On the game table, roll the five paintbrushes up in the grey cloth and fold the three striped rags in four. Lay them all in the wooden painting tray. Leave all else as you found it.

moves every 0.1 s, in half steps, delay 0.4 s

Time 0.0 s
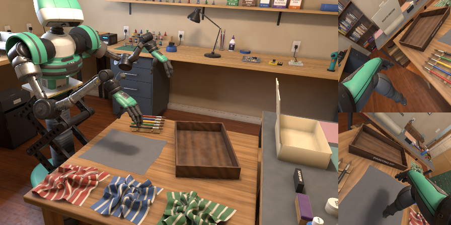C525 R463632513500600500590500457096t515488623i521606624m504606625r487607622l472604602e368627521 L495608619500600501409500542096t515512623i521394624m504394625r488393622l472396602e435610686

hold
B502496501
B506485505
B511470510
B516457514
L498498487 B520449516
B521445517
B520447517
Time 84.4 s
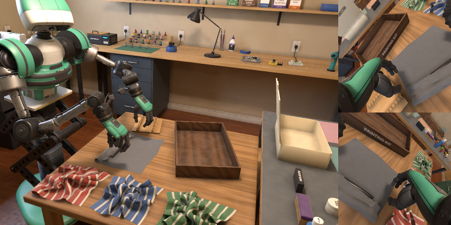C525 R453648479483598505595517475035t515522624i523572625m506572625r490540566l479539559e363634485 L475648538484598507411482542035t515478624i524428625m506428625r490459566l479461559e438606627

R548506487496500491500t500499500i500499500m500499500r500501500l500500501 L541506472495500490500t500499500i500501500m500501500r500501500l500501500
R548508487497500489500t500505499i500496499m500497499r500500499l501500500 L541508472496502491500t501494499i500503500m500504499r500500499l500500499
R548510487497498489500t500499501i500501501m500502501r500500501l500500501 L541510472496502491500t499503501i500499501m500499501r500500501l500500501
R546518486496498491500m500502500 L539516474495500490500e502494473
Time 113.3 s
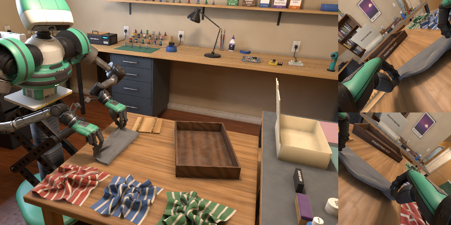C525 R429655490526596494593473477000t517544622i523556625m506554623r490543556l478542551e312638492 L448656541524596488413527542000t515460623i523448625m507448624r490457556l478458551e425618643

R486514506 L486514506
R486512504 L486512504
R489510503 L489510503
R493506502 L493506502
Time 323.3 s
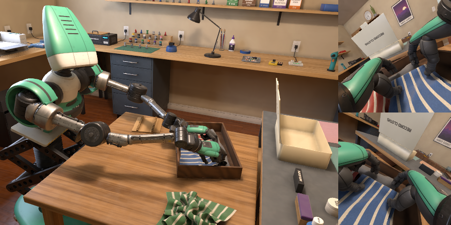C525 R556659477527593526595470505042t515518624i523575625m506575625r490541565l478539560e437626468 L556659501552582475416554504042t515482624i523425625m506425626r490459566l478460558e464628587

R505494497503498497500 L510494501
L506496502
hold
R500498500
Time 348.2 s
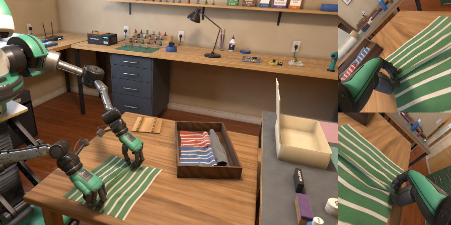C525 R444666419500600500593500463011t516535623i523561624m506561624r490540559l479540553e337624419 L470667476501600499409501542012t516466623i523439625m506438624r490460559l479460553e412599562

Rr500500502 Lr500501502
Rl501500502 Ll500500501
Lr500500501
Rr499500501 Ll501500501
Rt499499500 Lr499500501
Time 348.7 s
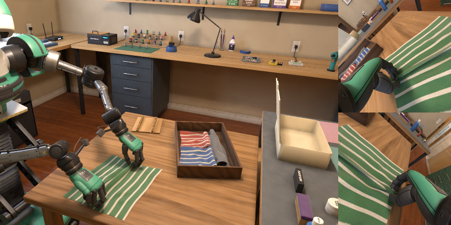C525 R444666419500600500593500463013t516533624i523561625m506561625r491541562l478539556e337624419 L470666476501600499409501542013t515467624i523440625m506438625r490459562l479460556e412599562

hold
Rt499495500i501504500m500504500r500500501 Lt500505501i501496501m500496501r500500501l500500501
Rt500489501i501511501m500511501l500500501 Lt500512501i501489501m500490501r500500501
Rt500485500i500516500m500516500r500500502 Lt500516500i500484500m500486500r500500502l500500501
Rt500486500i500515500m500514500 Lt499515500i500485500m500487500l500500501
Rt500489500i500512500m500511500 Lt500512499i499489499m500490500
Ri500508500m500507501 Li500493499m500493500
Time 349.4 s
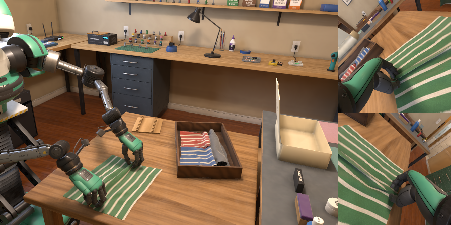C525 R444666419500600500593500463015t515532624i523561625m506561625r490541564l479539558e337624419 L470666476501600499409501542014t515467624i523439625m506438625r490460564l479461558e412599562

Rt500495501m500505501 Lt500506500
Lt500503500i500500501m500497501
Rt500501500 Lt500495501i500501501m500500501r500500499
Rt500508499i500497500m500498500r500500499l500500499 Lt500489499i500504500m500503500r500500497l501500498
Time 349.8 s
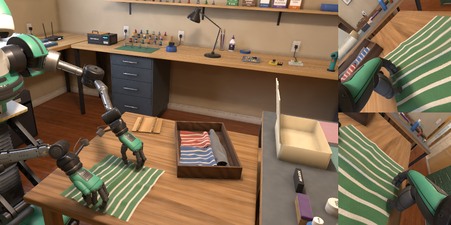C525 R444666419500600500593500463047t515516624i524578625m506578625r490541566l479539559e337624419 L470667476500600499409501542047t515484624i523422625m506422625r490460566l478461559e412599562

Rt500511499i500494500m500495500r500500497l500500497 Lt501488499i500504499m500504499
Rl501500497 Lm500504500r500500497l501500497
Rt501507500i500496500m500496500r500500497 Li500503500m500503500r500500497
Ri500497500m500497500r500500497l501501498 Lt500499500i500502500l500500498
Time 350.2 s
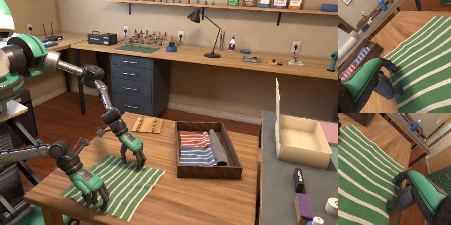C525 R444666419500600500593500463052t515514624i524582625m506580625r490541566l479539559e337624419 L470667477501600499409501542051t515487624i524420626m506421625r490460566l478461559e412599562

Rt500501500l500500498 Lt500501501r500500497l500500498
Rr500501497l500501498 Lm500500501r500499498l500499499
Rm500499500r500501499 Lr500499500
Rt500499500r500500501l500500501 Lr500499502l500500501
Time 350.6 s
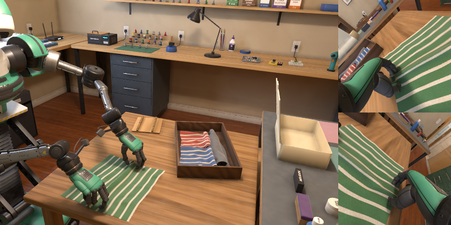C525 R444666418500600500593500463037t515524624i524576625m506575625r490541563l479539557e337624419 L470667477501600499409501542036t516475623i524424625m506424624r490460562l479461556e412599562

Rl500499502 Lt499502500m500501500r500500502l500500502
Rt500498500r500500502l500499502 Lr500500502
Rr500500502l501500502 Lr500501502l501500502
Rr500500502 Li500500501
Rm500501501 Lm500500501
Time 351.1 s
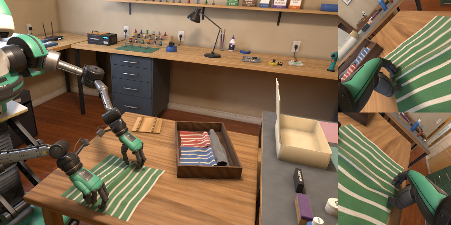C525 R444666418500600500593500463034t515525624i524575625m506573625r490541560l479540554e337624419 L471667476501600499409501542035t516475624i523425625m506425625r490459560l479460555e412599562

Rt500496501i500502500m500503501r500500501l500500501 Lt500504501i500498501m500498501r500500501
Rt500492501i500505500m500506501r500500502l500500502 Lt500508501i500495500m500495501r500500502l500500501
Rt500489500i500506500m500508500 Lt500510501i500494500m500493501l500500502
Rt500489500i500505500m500508500 Lt500510500i500494500m500493500
Rt500491500m500507500l500499501 Lt500508500i500497500m500494500l500501501
Rt500493500 Lt500506500m500495500
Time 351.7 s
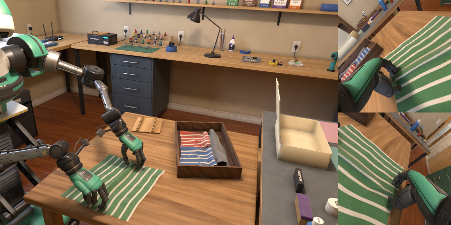C525 R444666418500600500593500463036t515523624i524575625m506573625r490541564l479540557e337624419 L471666476501600499409501542037t515477624i523425626m506425625r490460564l479460558e412599562

Ri500501500m500504501 Lt501505500
hold
hold
Rt500498501i500501500
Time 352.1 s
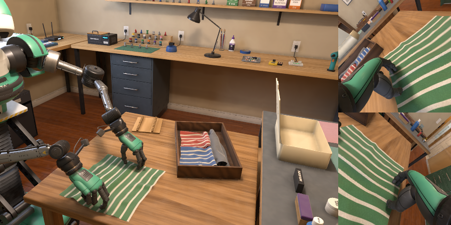C525 R444666418500600500593500463053t515513624i524581625m506581625r490541566l479539559e337624419 L470666477501600499409501542053t515487624i523418626m506420625r490460566l479461559e412599562

Rt500499501 Lt500502500
Lt500501500m500497501
Rt500500501i500499500m500502501
Rt500506500i500497500m500498500r500500499l500500499
Rt501509499i500495500m500496500r500500497l501500497 Lm500498501
Lt501500500
Rt500508499i500497500m500496500r500500497l501501497
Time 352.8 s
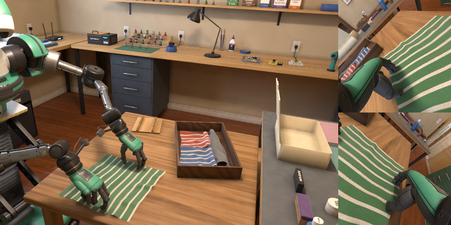C525 R444666419500600500593500463057t515510625i524582625m506582625r490541566l478539560e337624419 L470666477501600499409501542056t515489624i523418626m506418625r490460566l479461560e412599562

Rt500504500i500497500m500496500r500500497l501501497
Rt500502500m500497500
Rr500501498l500501499 Lt500499500
Rm500499500r500501500
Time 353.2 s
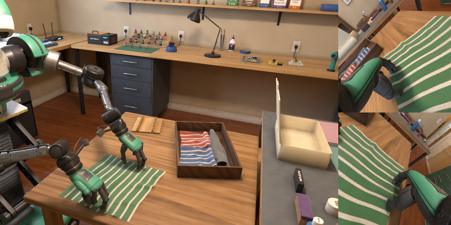C525 R444666419500600500593500463047t515516624i524578625m506579625r490541563l479539557e337624419 L470666477501600499409501542056t515489624i523418626m506418625r490460566l479461560e412599562

R499498498t500499500i500499500r500500502l500500502
R499488498
R501480498r500499502l500499502 Lt500499500
R502478501t500495500i500505500m500504500r500499503l500499503 Lm501497501
Rt500493500i500507500m500506500
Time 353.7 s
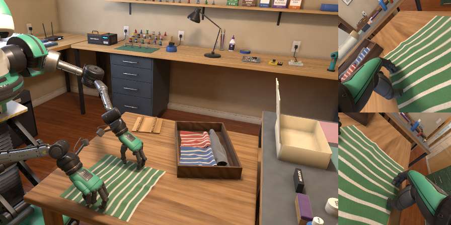C525 R444666419500600500593500463042t515519624i524575625m506576625r490541560l479540554e337624419 L470666477501600499409501542056t515489624i523418626m506418625r490460566l479461560e412599562

R500496500 Lt500498500
Rr500500502l500500501
hold
hold
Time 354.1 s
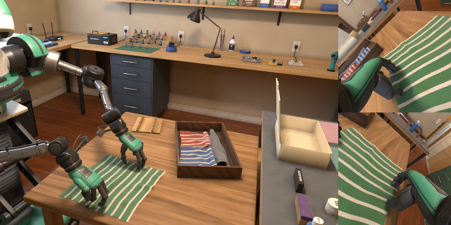C525 R444662418500600500593500463046t515516624i524577625m506577625r491540564l479539558e337623418 L470666476501600499409501542055t515489624i523418626m506418625r490460566l479461560e412599562

Lm500498501
hold
R502502499
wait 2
Lm500497501
hold
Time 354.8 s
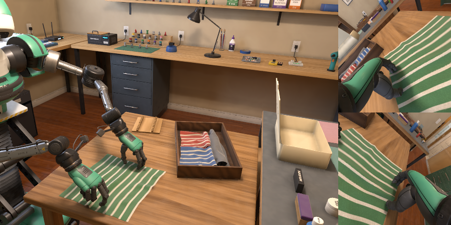C525 R444662418500600500593500463055t515512624i524581625m506581625r491540566l479539559e337623418 L471666477501600499409501542054t515488624i523418626m507418625r490460566l479461560e412599562

Rt500505500i500496500m500496500 Lt500495500i500504500m500504500
Ri500498500m500499500r500500499 Li500505500m500505500
Rt500502500i500499500r499500500 Lt500495500i500505500
Rt500501500i500499500m500499500 Lt500496500i500505500m500505500
Rt500505500i500497500m500497500r500500499l500500499 Lt500496500i500505500m500505500
Rt500501500i500498500m500498500r500501500l501500500 Lt500496500m500505500
Rt500504500i500498500m500499500 Lt500496500
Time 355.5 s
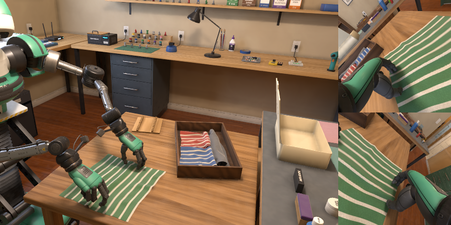C525 R444663418500600500593500463049t515515624i524579625m506579625r491540566l479539559e337623418 L471666476501600499409501542049t515485624i523421626m507420625r490460566l479461560e412599562

Rt500498500i501500500r500500501l500500501 Li500503500m500501500
Ri500501500 Lt501492499i500505499m500503499r500500498l500499498
Ri500501500 Lt501491498i500506499m500504499r500500497l501500497
Ll501499497
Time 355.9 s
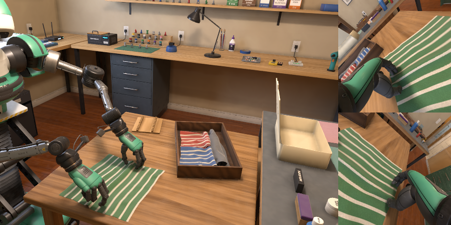C525 R444663418500600500593500463044t515518624i524577625m506577625r490540565l479539559e337623418 L471666476501600499409501542041t515482624i523427626m507426625r490460566l479461560e412599562

Lt500497500r500500497l501499497
Lt500501501r500500497l500500498
Lm500500501l500500498
Lr499499499
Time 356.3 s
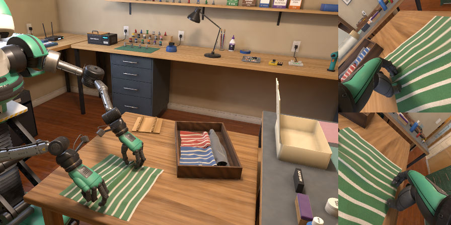C525 R444663418500600500593500463046t515517624i524578625m506577625r490540566l478539560e337623418 L470667476500600499409501542031t515476624i524431625m506429624r490460564l479461558e412599562

Lt499503501r499499501l500500501
hold
Li500500501r500500502l500500502
Lr500500502
